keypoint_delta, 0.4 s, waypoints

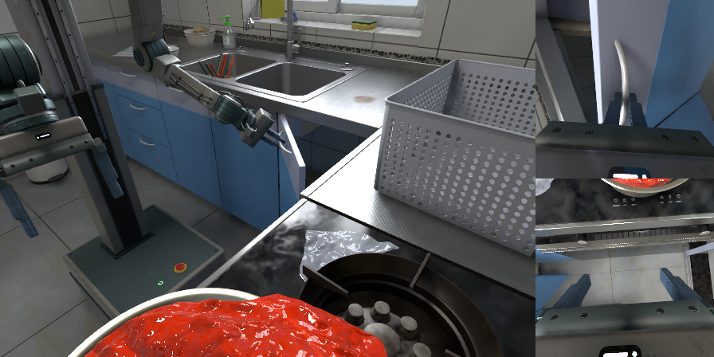R -290 290 372, 30 90 -32, -64 -5 -76, 110. L 21 496 951, 74 64 19, -65 76 -6, 11. Camera 1222, -2 56 83, 100 4 0

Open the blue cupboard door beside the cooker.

R501499499498503501497502501 L432491542492509453481529441
